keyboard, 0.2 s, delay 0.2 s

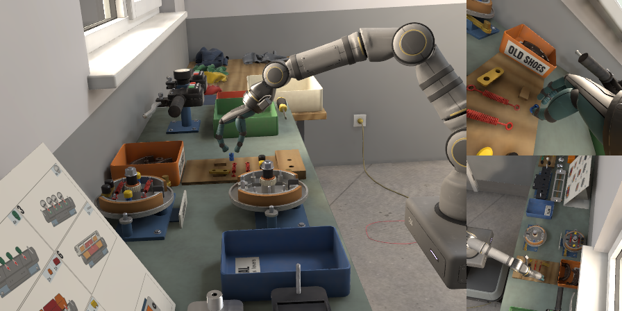R -28 421 1237, -9 99 -12, -96 -5 28, 17, tips 13 24 105, 20 54 105, 5 54 105. Base. Camera 463, -2 34 94, 100 5 0

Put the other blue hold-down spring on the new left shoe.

-
